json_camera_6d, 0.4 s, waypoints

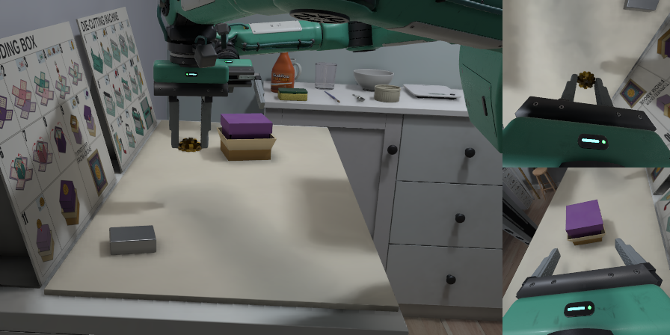R -36 -142 1396, 18 76 -62, -97 3 -24, 110. L -96 -44 998, -4 95 30, -99 0 -14, 34. Camera 1213, 4 -95 -30
{"right": {"position": [-0.036, -0.142, 1.396], "rotation": [0.162, -0.647, -0.745, -0.971, 0.031, -0.239], "gripper": 0.110}, "left": {"position": [-0.096, -0.044, 0.998], "rotation": [0.138, 0.300, -0.944, -0.990, 0.001, -0.144], "gripper": 0.034}}

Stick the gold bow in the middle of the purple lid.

{"right": {"position": [-0.036, -0.142, 1.397], "rotation": [0.163, -0.646, -0.746, -0.971, 0.030, -0.238], "gripper": 0.110}, "left": {"position": [-0.055, -0.085, 1.132], "rotation": [0.146, 0.305, -0.941, -0.988, 0.003, -0.152], "gripper": 0.032}}
